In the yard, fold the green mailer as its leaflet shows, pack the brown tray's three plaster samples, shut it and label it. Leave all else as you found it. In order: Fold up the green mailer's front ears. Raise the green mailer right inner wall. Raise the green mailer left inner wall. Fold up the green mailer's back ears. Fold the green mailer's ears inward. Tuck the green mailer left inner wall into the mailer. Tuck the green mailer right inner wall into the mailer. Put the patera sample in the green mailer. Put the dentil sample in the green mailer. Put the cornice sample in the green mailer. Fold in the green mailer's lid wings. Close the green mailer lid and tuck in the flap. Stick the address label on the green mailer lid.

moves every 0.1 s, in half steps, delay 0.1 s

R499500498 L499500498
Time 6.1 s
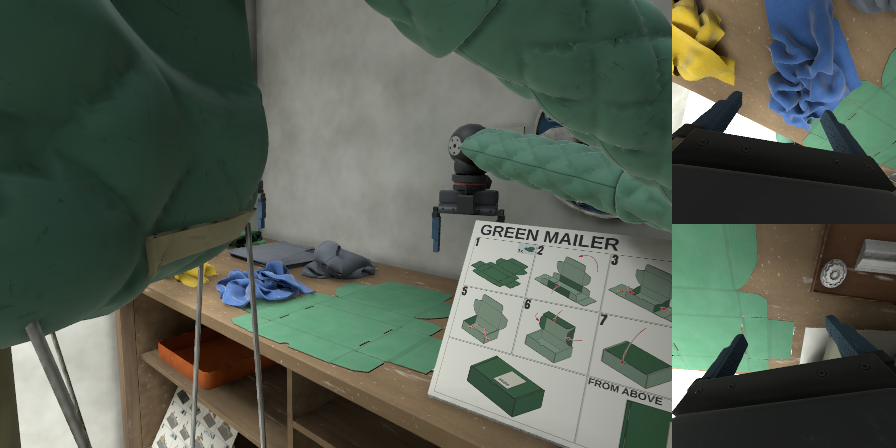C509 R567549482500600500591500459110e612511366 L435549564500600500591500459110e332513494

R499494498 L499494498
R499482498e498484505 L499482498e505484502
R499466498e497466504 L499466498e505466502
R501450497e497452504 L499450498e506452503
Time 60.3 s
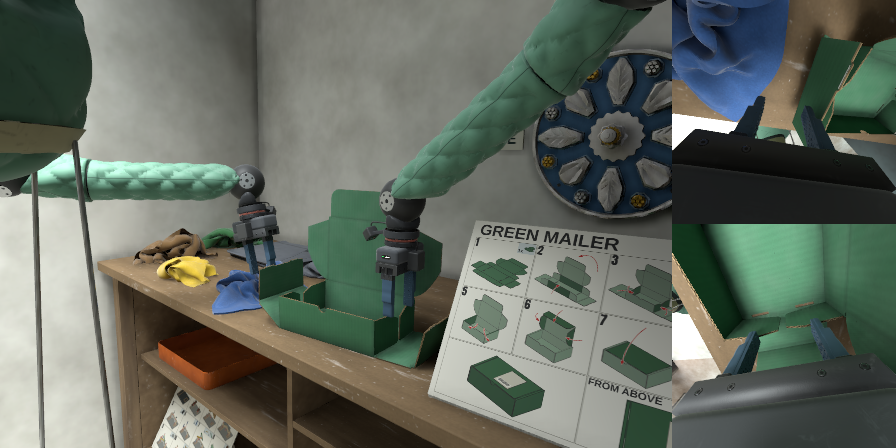C509 R531575469499600500559500581072e584442385 L457569518520597485578475443052e326508488

L550528457481502471500
L554522459481500471500
L560520453481500471500
L566514450482500476500
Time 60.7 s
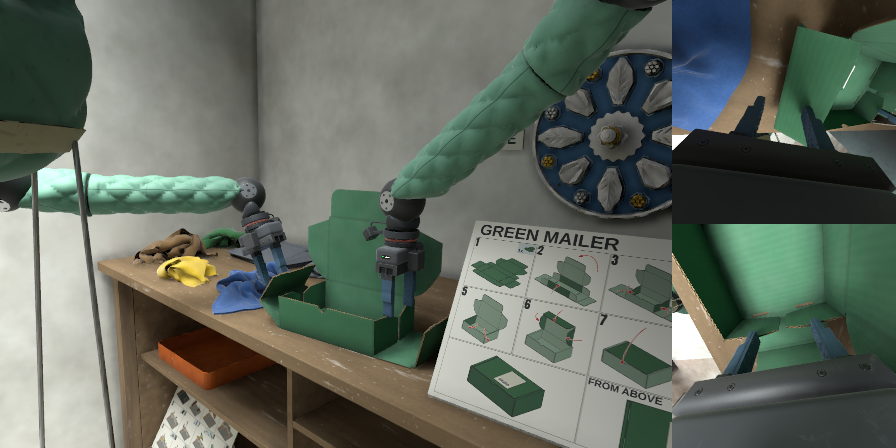C509 R531575469500600500559500581072e584442385 L468574510538588472571452448052e330518481

L566504447489500486500e541524480
L563496453499498493496e544510491
L537500475514494503500
L514508495527490508500
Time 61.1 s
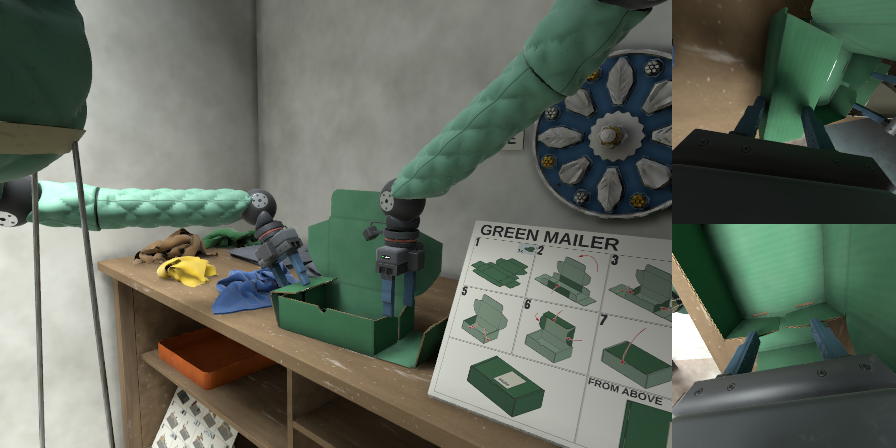C509 R531575469499600500559500581072e584442385 L481575500546583468567444451049e337521478

L500512508532488511496
L498512510534488509500
L500514511534490509496
L500514511535492511500
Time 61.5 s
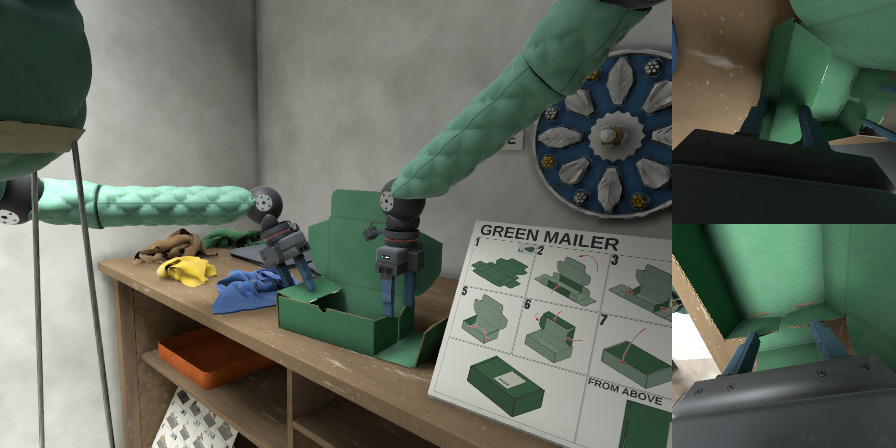C509 R531575469500600500559500581072e584442385 L482577502542591492574461446041e337520479

L504514510537492509496
L504518507537494509500
L504526510538494511500e523500500
L505532511538494511500
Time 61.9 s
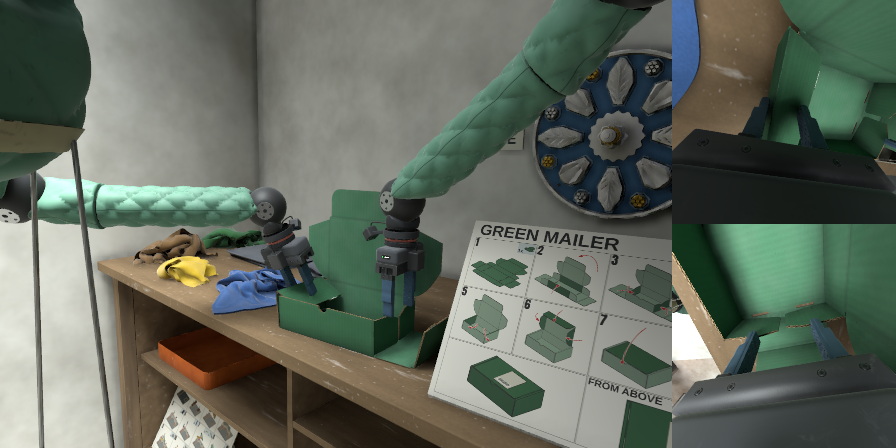C509 R531575469500600500559500581071e584442385 L483578503536592516578479442039e340519479

L503532514538496511496
L501526510535498508500
L503522506523498503496
L500516503
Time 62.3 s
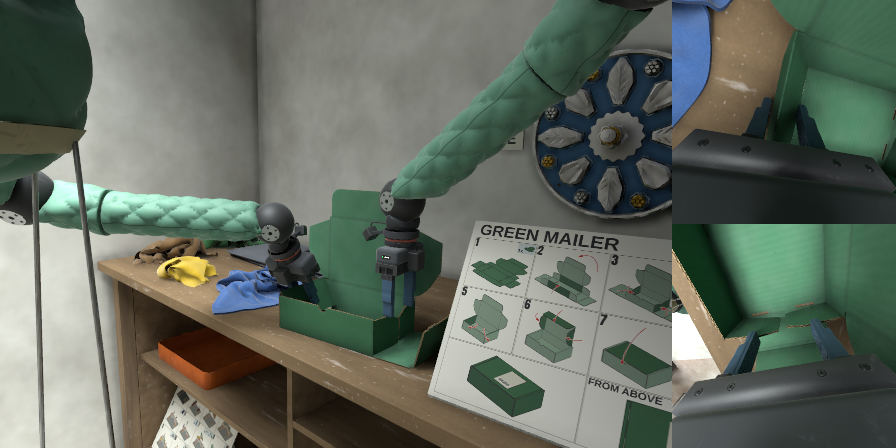C509 R531575469500600500559500581072e584442385 L485584505530587539581499441032e343521478

hold
R497500500500500500500 L497500500500500500500
hold
hold
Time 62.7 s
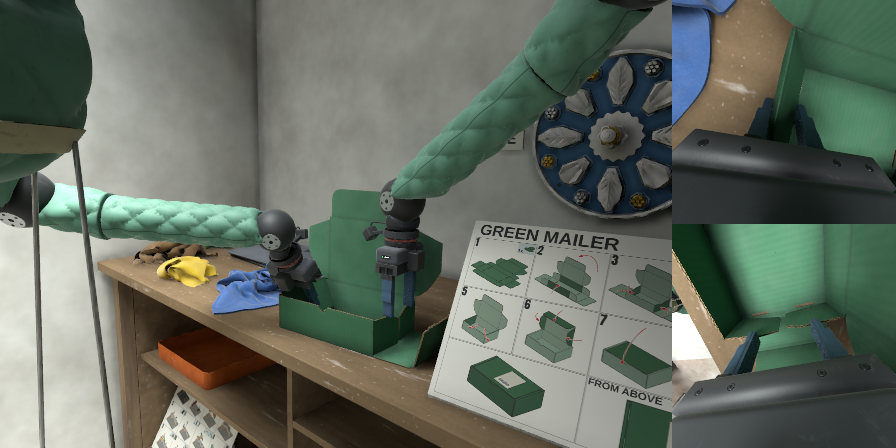C509 R531575469499600500559500581074e584442385 L485585505531586540581499441032e343521477

hold
hold
R497510491 L487512507500500500496
R499518487497502500500 L480522514500500503500
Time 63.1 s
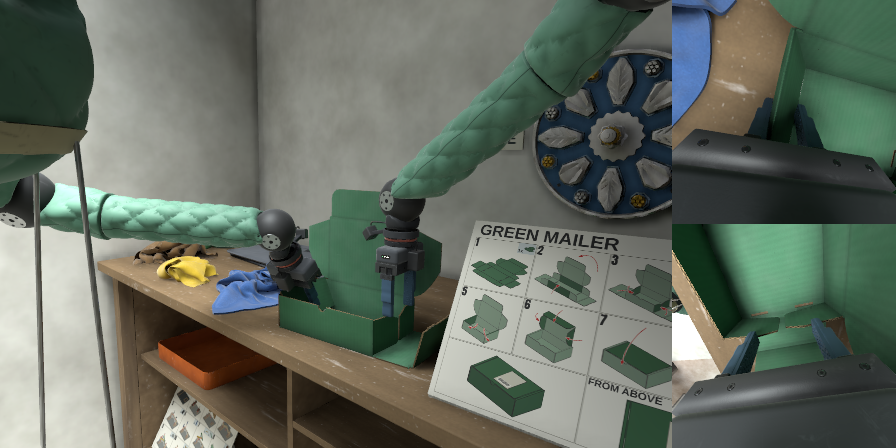C509 R531575469500600500559500581074e584442385 L485585505530586540581499441032e343521477

R499520487 L480522514
L489514508500500503496
L493510504
L494506503501500501496
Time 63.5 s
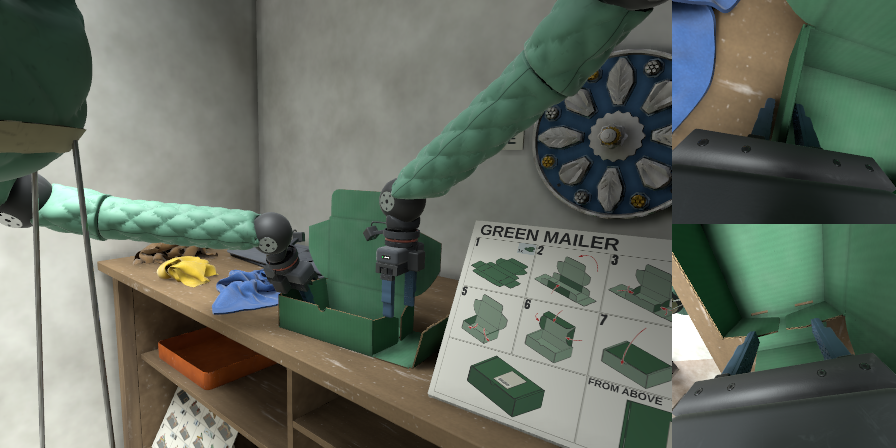C509 R531575469500600500559500580074e584442385 L483587507530587540580499441026e342521477

hold
L494504503501500501496
hold
L494504503500498503496
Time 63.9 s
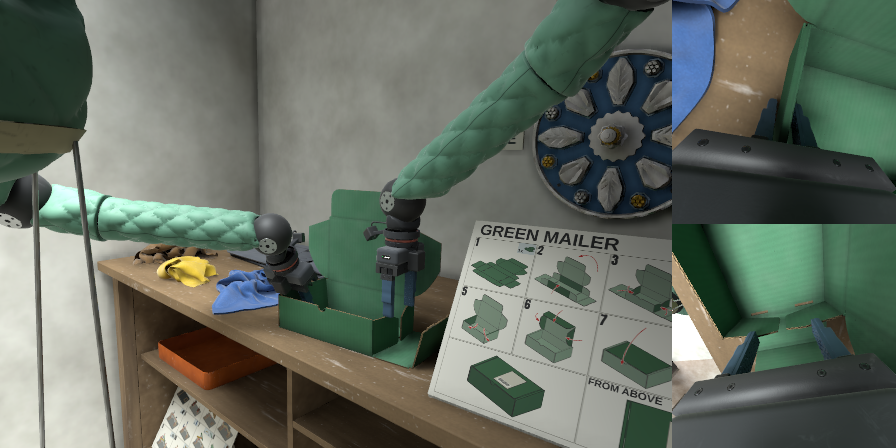C509 R531575469499600500559500580074e584443385 L483587507531586540580499440021e342522477

hold
L494504503501500501496
hold
L493502504501500501496
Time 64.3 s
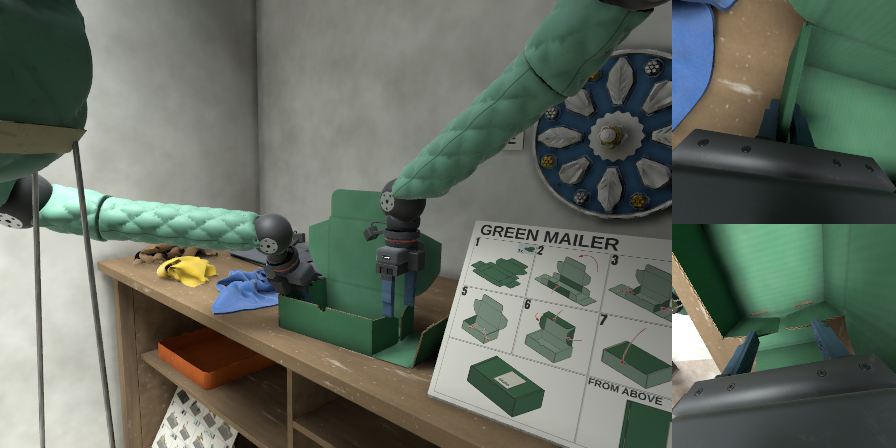C509 R531575469499600500559500580074e584443385 L483587507530586540580499441016e342522477

hold
L493502504500498503496
hold
hold
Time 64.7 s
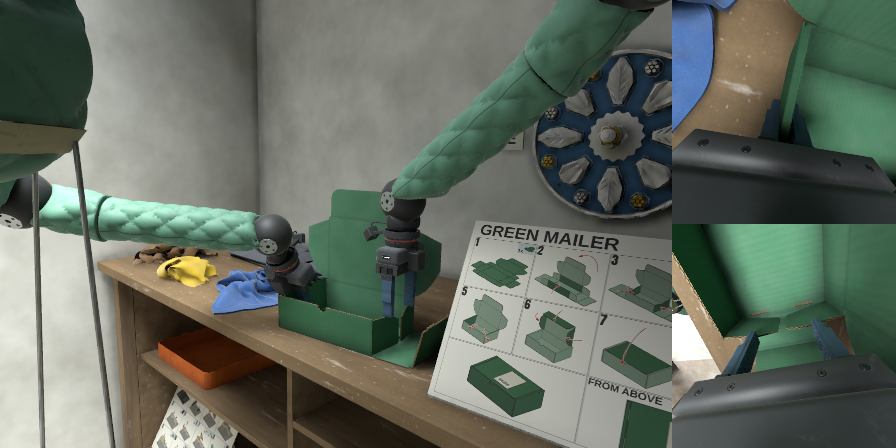C509 R531575469499600500559500580074e584443385 L483588507530587540581500441012e342522477

L493512504501500501500
L493522504501500501497
L491530503
L491534503500498500497
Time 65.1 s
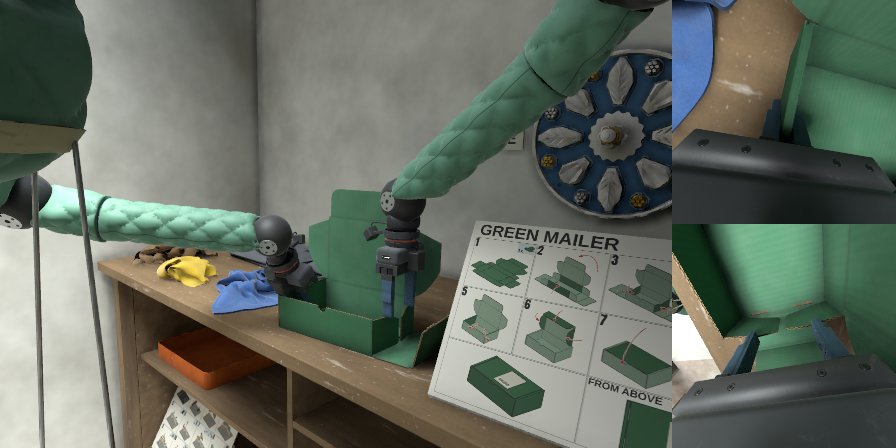C509 R531575469500600500559500580074e584443385 L483589507530587540580500440011e342522476

L491534503
hold
L493530504503500500500
L494526503
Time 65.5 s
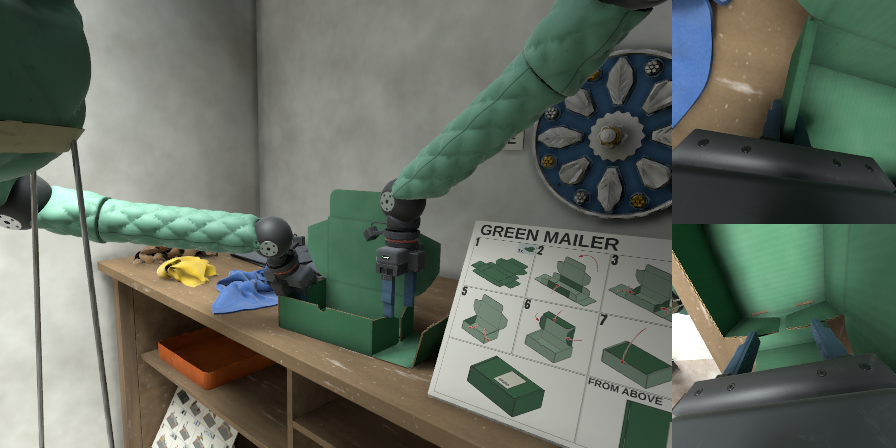C509 R531575469499600500559501580072e584443385 L482590507529587539581499441010e343522476

L494518503e500502500
L496510501
L496508501
hold
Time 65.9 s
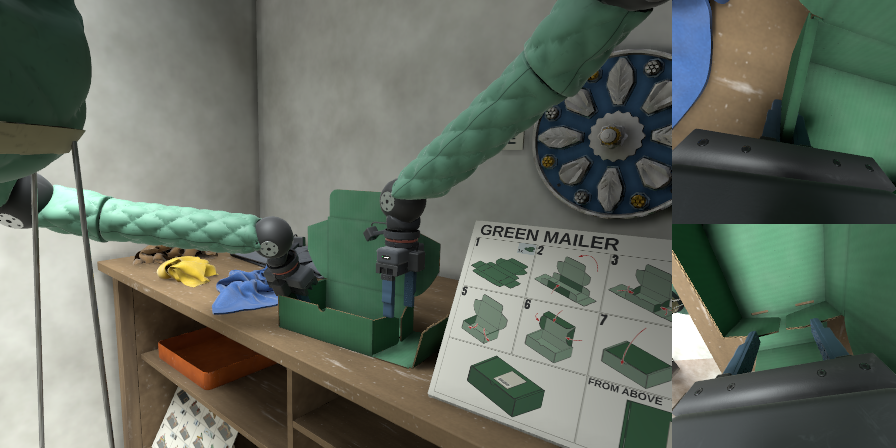C509 R531575469499600500559501580072e584443385 L482590507529588539580500441010e343522477

hold
R492488480500504500500
R488460470499512501500
R491454473499524501500 L497506503
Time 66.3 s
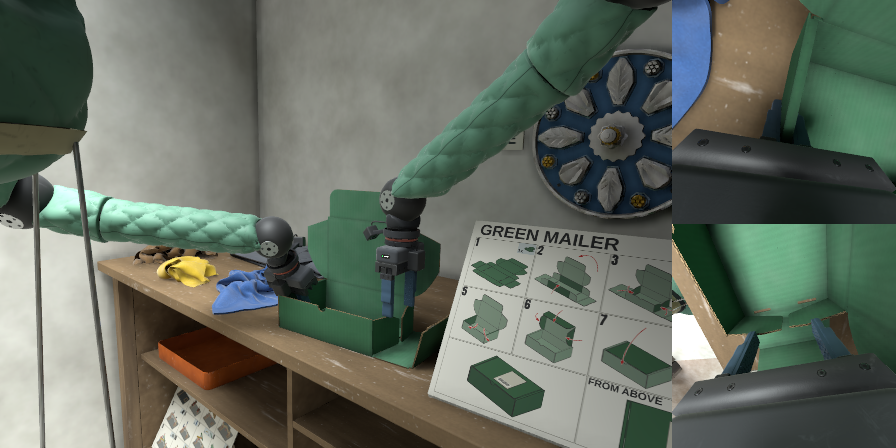C509 R530570465498600499564502577074e585442381 L482590507529588539580500441010e342522477

R496468482500532503496e505486479 L497504503
R495484486499538504500 L491504506
R493486487500538506500 L487504510
R490492490500532503500 L484504510504502499500
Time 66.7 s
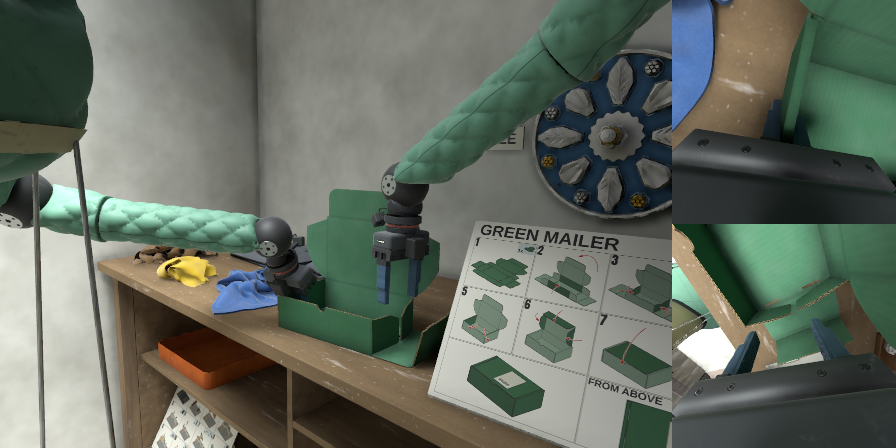C509 R530567462496600499580504560070e586440375 L481590508529587539581500441010e341521477

R489494494500524503496 L484504510
R485496495500520503500 L483504511
R485496495500520503496 L483506511503502497500
R483496497500520503500 L481506512
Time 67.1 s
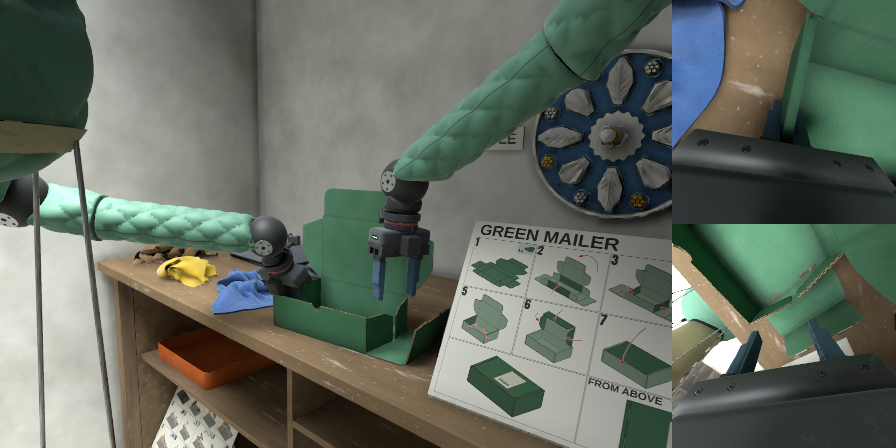C509 R527565461494600500589506546062e586440374 L479590510529587539580500440009e339521478

R482498501500522503496 L477506514503504500500
R482498501499522501500 L477506514
R482498501499520501496 L479504515503504497500
R482498501500520503500 L480504514
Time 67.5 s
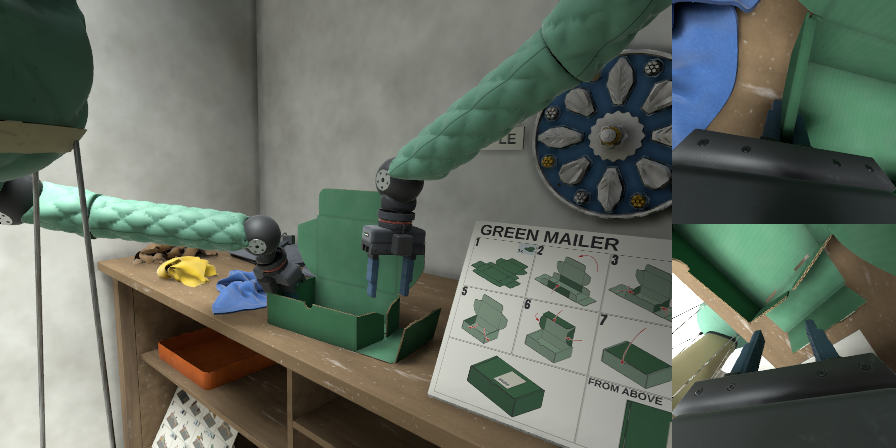C509 R524565462492600501595507531054e586441374 L475590513530587538579500439009e335520479

R482500501500520503496 L477504514e483494508
R482500501500522503500e498500513 L477504514504502499500
R482500501500522503496 L479504515503504497500
R484500501501520501500 L481506512
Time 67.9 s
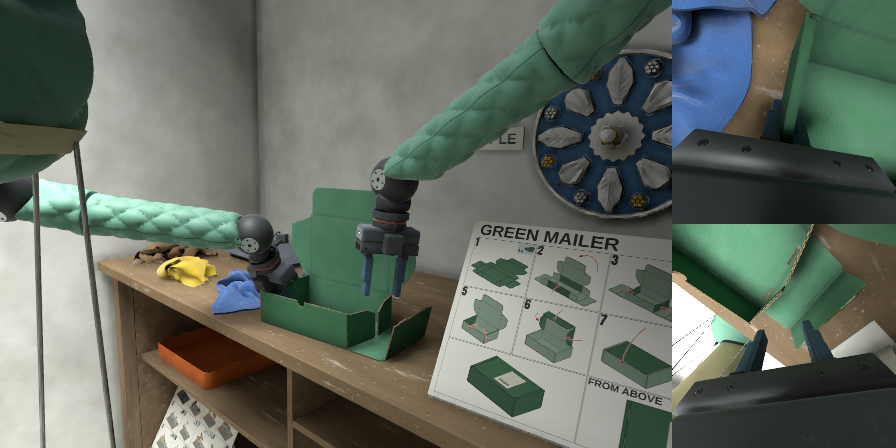C509 R520565462490599502599510514046e586441375 L470589516531587538578500438009e331518480

R487502498501520501496 L481506510
R489502500500520503500 L483506508503502500500
R490502498500522503496 L483506511
R494504497500528503500 L484504510503504497500
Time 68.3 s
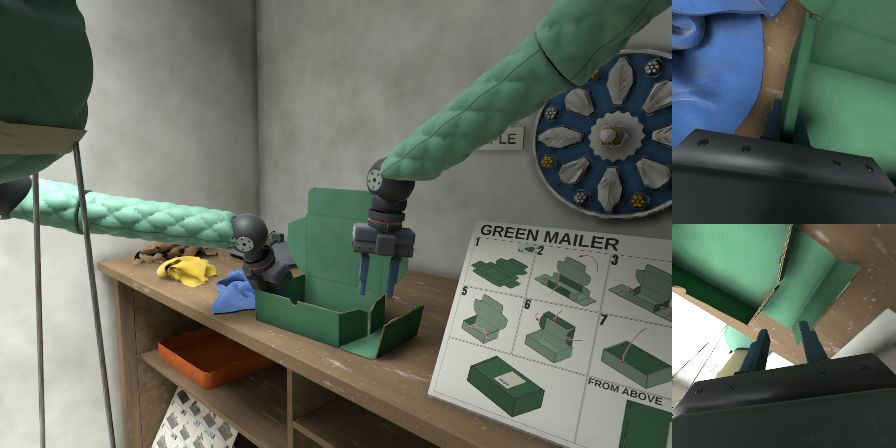C509 R519565463489599504599511501038e586442375 L468590517530588538578500437009e328517481

R500506494499534504500 L486504508
R509508492500538506500 L491506506
R514510489500540506500 L494510503
R519512488500540506500
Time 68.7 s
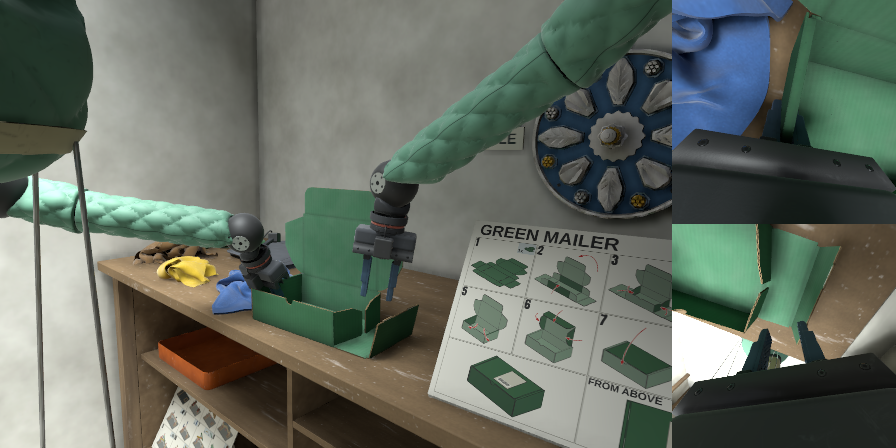C509 R521567461487599507595515471038e586443371 L466590518531588537577500436009e327517481

R519510490501538504500e502498484
R519510490500538503500
R517510492499536504500
R517510489500538506500
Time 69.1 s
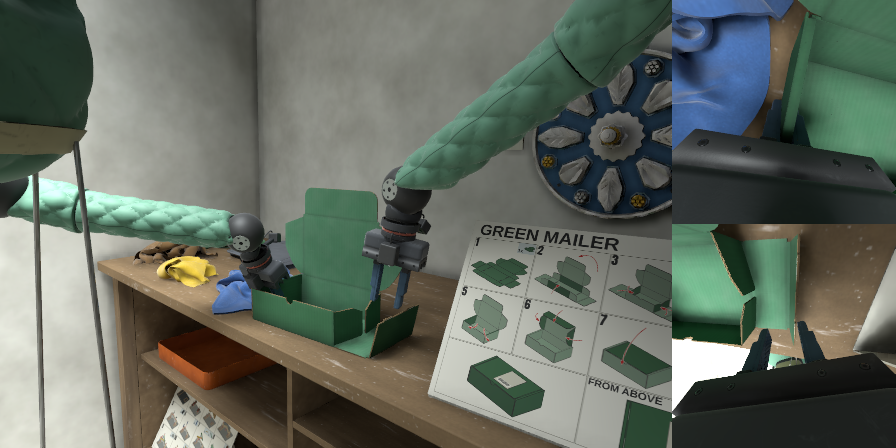C509 R525569459486599510585517449038e587443367 L466590519531588537577500436009e327517481

R516510490501536504500
R510506493500522503500
hold
hold
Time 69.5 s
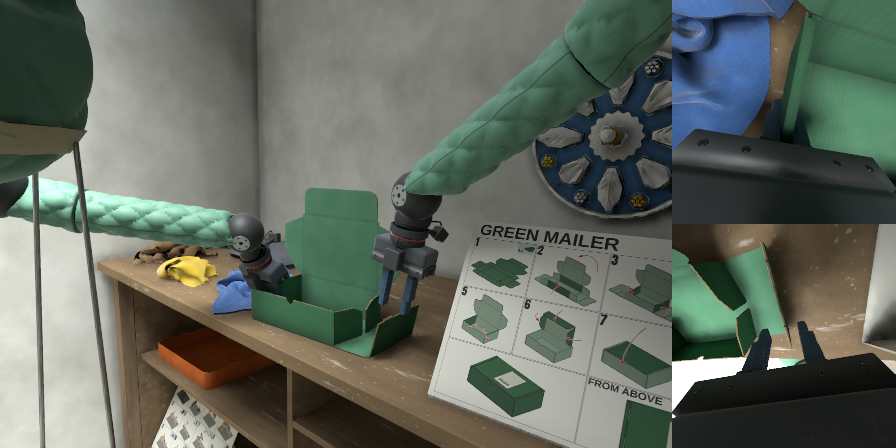C509 R527570458485598512574519436038e587443364 L466590519531588537577500436009e327517481

hold
R494540508501498499500
R493576518501498499482
R493568515501498499500
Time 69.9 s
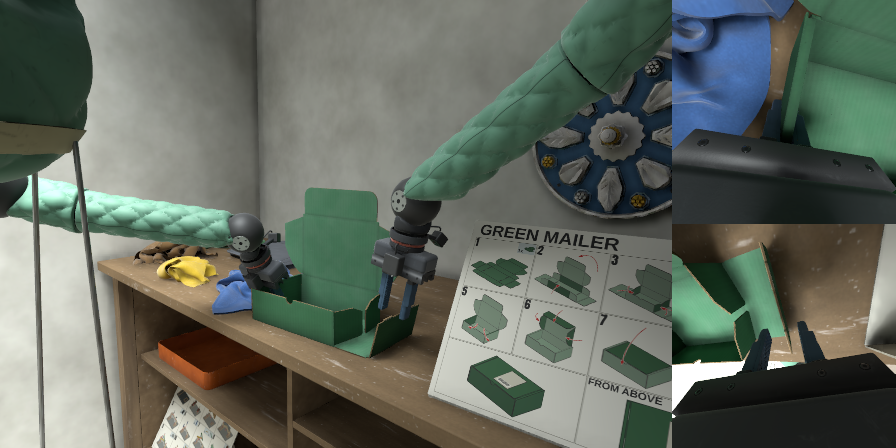C509 R527578460485598512575519437038e586447369 L466590519531588537577500437009e327517481

R496534507e494514528
Re498500513
hold
hold
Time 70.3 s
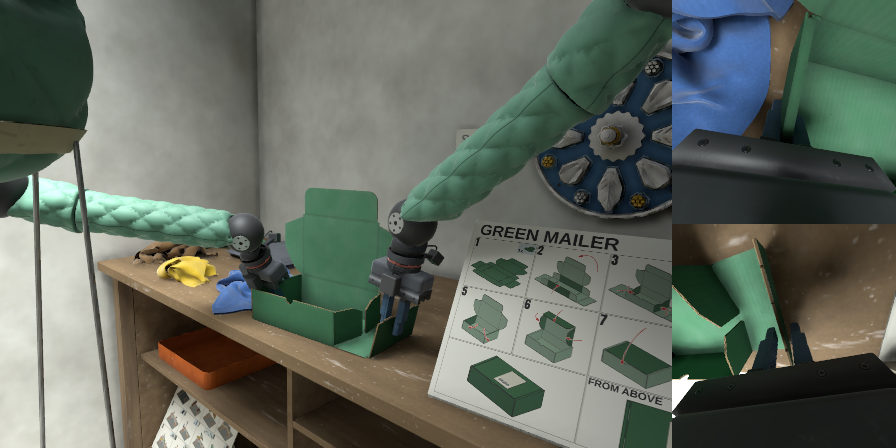C509 R526582461486598513575519437020e586448372 L466590519531588537577500436009e327517481

R499500499500500500480
hold
R499500499
hold
R497494500497500497500
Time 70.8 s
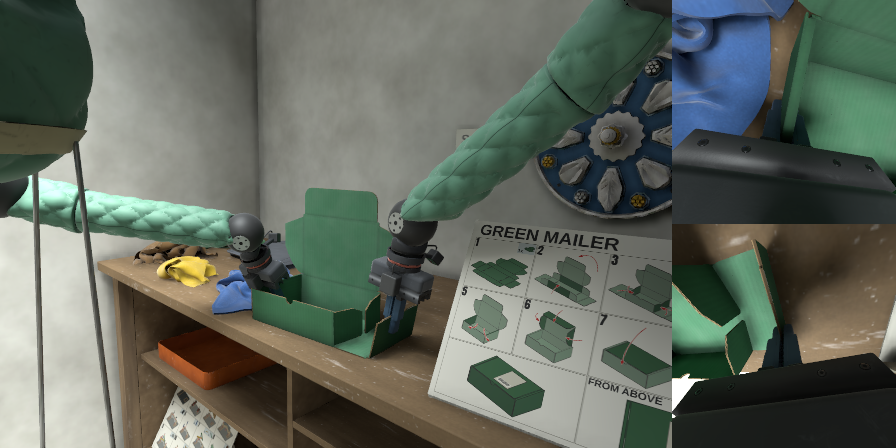C509 R526582461485598513575520437003e586448372 L466590519531588537577500436009e327517481

R491468506492500489500
R481442512485500481500
R468432525482500478500
R457436533482502478500
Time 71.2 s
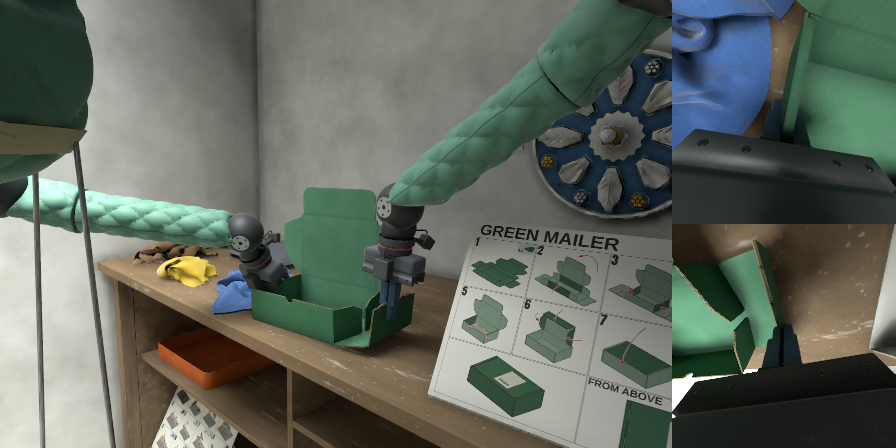C509 R524573463497600503577504436003e585447378 L466590519531588537577499436010e326517481

R447446540483502480500e480496592
R443456544483500480500e471496608
R438470548483500480500e464502615
R440482547485500481500e457510614
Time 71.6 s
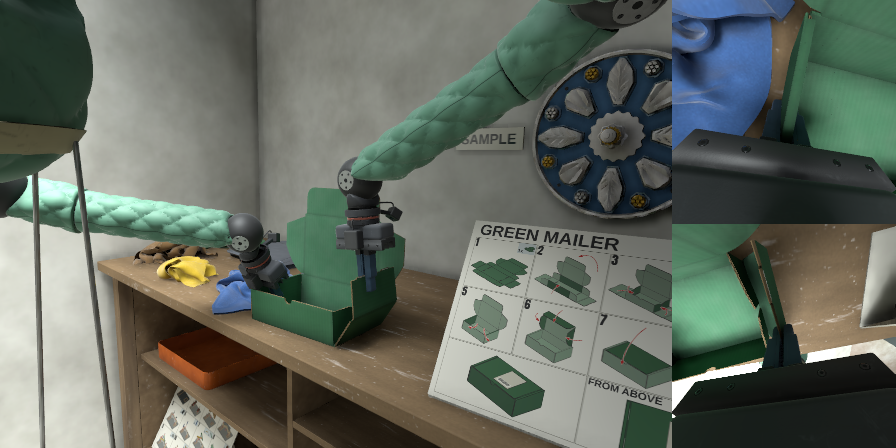C509 R513564472513599490576484437003e580446398 L466590519531587538577500437009e327517481

R460492530492500489500
R480492514499500496533
R489460505
R490430507503502503540
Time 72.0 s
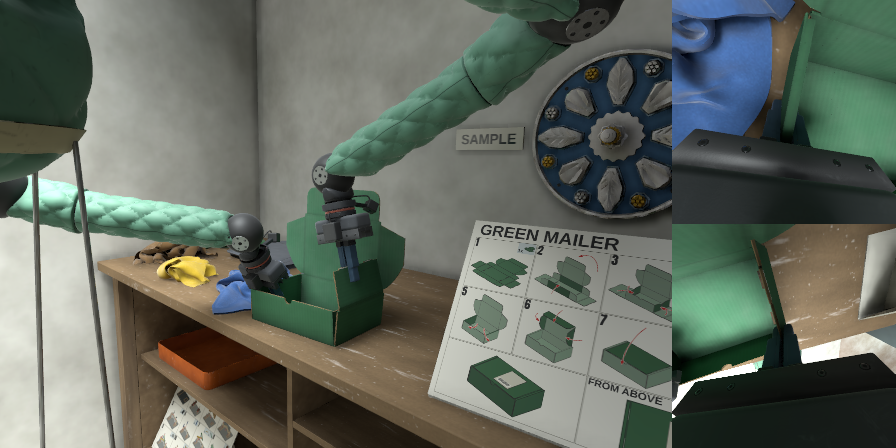C509 R508560476518597485575477438021e576446407 L466590519531587538577500436009e327517481

R519446485511500512531
R553486457518500522500e546482378
R575510436524500527500e546482349
R573516438525500529500
